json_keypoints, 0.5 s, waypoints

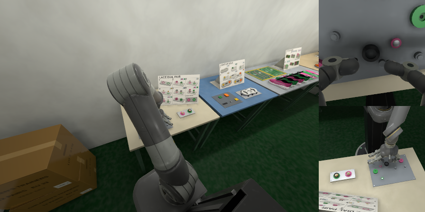R 488 -145 45, 0 0 -100, -41 -91 0, 37, tips 0 -31 158, 30 122 159, 0 29 160, -30 122 159. Camera 10 114 777, 62 -37 -70, -52 -86 0
{"arm": {"points": [487.5, -144.6, 164.6, 499.6, -118.9, 44.6, 476.5, -170.8, 44.6], "thumb": [0.0, -31.3, 158.1], "index": [30.3, 122.1, 159.4], "middle": [0.0, 28.8, 160.4], "ring": [-30.3, 122.2, 159.2]}}

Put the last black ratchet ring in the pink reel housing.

{"arm": {"points": [488.0, -144.9, 133.7, 499.8, -119.1, 13.7, 476.8, -170.7, 13.7], "thumb": [0.0, -30.8, 158.2], "index": [30.3, 124.8, 156.8], "middle": [0.0, 28.9, 160.3], "ring": [-30.3, 124.6, 157.1]}}
